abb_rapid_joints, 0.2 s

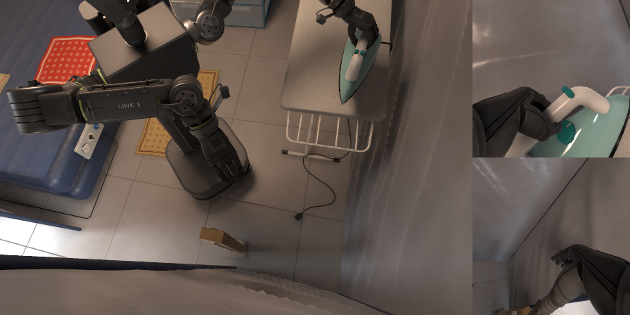R joints 139 11 -114 92 102 -68 77, 512 34 1162, 0 0 -100, 100 0 0, 81, tips 13 -10 103, 18 89 104, 3 90 105, -11 90 102, -24 88 86. L joints 48 127 -58 114 80 -28 42, 377 588 1065, 28 8 -96, -84 -46 -28, 17, tips 15 -31 104, 17 -61 105, 4 -60 105, -11 -60 102, -23 -62 91. Torso joints 682. Camera 772 -13 1788, -38 9 -92, 53 84 -13
T_ROB_R: MoveAbsJ [139.3,10.8,-113.9,92.3,102.1,-68.4,76.7], vmax, fine, tool0;
T_ROB_R: g_MoveTo 80.6;
T_ROB_R: Set_thumb [12.5,-10.3,103.3];
T_ROB_R: Set_index [17.8,89.0,104.3];
T_ROB_R: Set_middle [3.3,89.6,105.3];
T_ROB_R: Set_ring [-10.6,89.9,102.2];
T_ROB_R: Set_little [-23.7,87.8,85.8];
T_ROB_L: MoveAbsJ [47.9,127.0,-58.1,114.5,79.9,-28.1,42.4], vmax, fine, tool0;
T_ROB_L: g_MoveTo 17.3;
T_ROB_L: Set_thumb [14.6,-30.6,104.0];
T_ROB_L: Set_index [16.7,-61.2,105.1];
T_ROB_L: Set_middle [3.5,-59.8,105.2];
T_ROB_L: Set_ring [-10.7,-60.1,102.0];
T_ROB_L: Set_little [-22.9,-61.5,91.4];
Set_torso [681.8];

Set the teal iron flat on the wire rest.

T_ROB_R: MoveAbsJ [139.4,10.9,-113.9,92.6,102.0,-68.3,76.9], vmax, fine, tool0;
T_ROB_L: MoveAbsJ [50.4,123.5,-55.8,113.0,95.8,-28.1,19.8], vmax, fine, tool0;
T_ROB_L: g_MoveTo 2.6;
T_ROB_L: Set_thumb [17.0,-64.3,84.0];
T_ROB_L: Set_index [17.4,-43.5,99.4];
T_ROB_L: Set_middle [3.9,-51.5,102.5];
T_ROB_L: Set_ring [-10.3,-56.2,101.1];
T_ROB_L: Set_little [-22.4,-60.0,91.2];
